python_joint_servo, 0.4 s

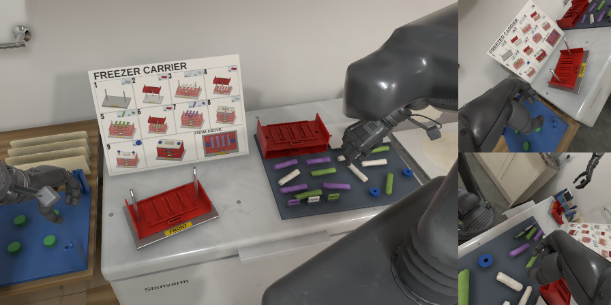R joints 52 90 -69 101 126 -58 -94, 350 -411 94, 18 -1 -98, 10 100 0, 14, tips 15 26 125, 15 67 125, 6 43 74, -10 40 66, -22 39 59. L joints 99 62 -102 93 107 -50 -22, 514 281 193, 0 0 -100, -68 73 -1, 31, tips 15 -24 124, 23 -70 125, 6 -70 125, -10 -40 66, -21 -39 60. Torso joints 356. Base. Camera -43 246 782, 61 -39 -69, -54 -84 0
right.servo_j([0.900, 1.567, -1.201, 1.756, 2.197, -1.006, -1.636])
right.gripper.move(0.014)
right.move_thumb(0.015, 0.026, 0.125)
right.move_index(0.015, 0.067, 0.125)
right.move_middle(0.006, 0.043, 0.074)
right.move_ring(-0.010, 0.040, 0.066)
right.move_little(-0.022, 0.039, 0.059)
left.servo_j([1.729, 1.083, -1.774, 1.621, 1.865, -0.880, -0.379])
left.gripper.move(0.031)
left.move_thumb(0.015, -0.024, 0.124)
left.move_index(0.023, -0.070, 0.125)
left.move_middle(0.006, -0.070, 0.125)
left.move_ring(-0.010, -0.040, 0.066)
left.move_little(-0.021, -0.039, 0.060)
torso.move(0.356)
base.move(0.000, 0.000, 0.000)

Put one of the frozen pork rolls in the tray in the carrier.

right.servo_j([0.819, 1.595, -1.269, 1.643, 2.324, -0.956, -1.888])
right.move_thumb(0.014, 0.026, 0.125)
right.move_middle(0.006, 0.044, 0.074)
right.move_ring(-0.011, 0.040, 0.066)
right.move_little(-0.021, 0.039, 0.060)
